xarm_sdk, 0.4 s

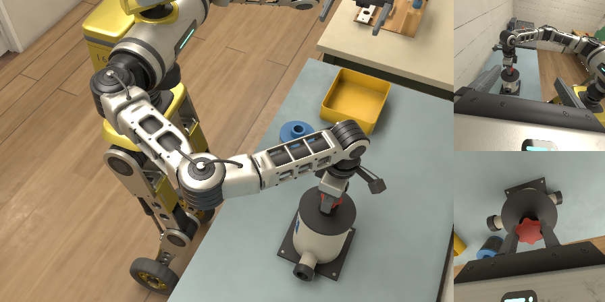R 539 -177 210, 0 0 -100, -12 -99 0, 44. L 463 103 475, -10 -94 -33, -99 14 -7, 110. Base. Camera 539 -800 1114, -23 57 -78, 93 38 0
right.set_servo_cartesian([538.7, -177.3, 210.1, 179.9, -0.1, -6.8])
right.set_gripper_position(338)
left.set_servo_cartesian([462.8, 103.5, 475.4, -168.2, -70.1, -108.9])
left.set_gripper_position(850)
base.move(0.0, 0.0, 0.0)

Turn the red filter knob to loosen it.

right.set_servo_cartesian([538.7, -177.4, 210.2, 179.9, -0.1, 20.0])
right.set_gripper_position(262)
left.set_servo_cartesian([462.9, 103.2, 475.3, -168.2, -70.1, -108.9])
base.move(-0.2, 0.0, 0.0)
